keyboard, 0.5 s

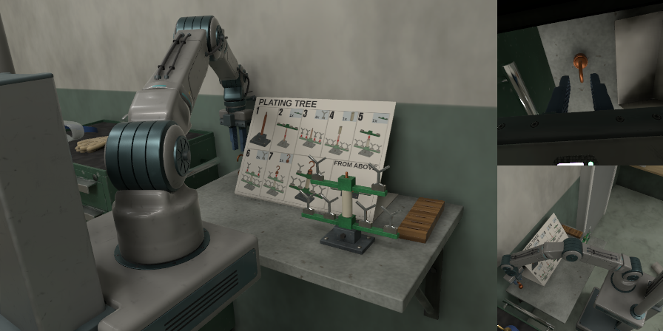R -61 373 1318, 0 100 -1, 74 -1 -67, 27. Base. Camera 477, -3 32 95, 100 8 0

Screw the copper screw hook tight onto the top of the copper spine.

> d1 f23 e3
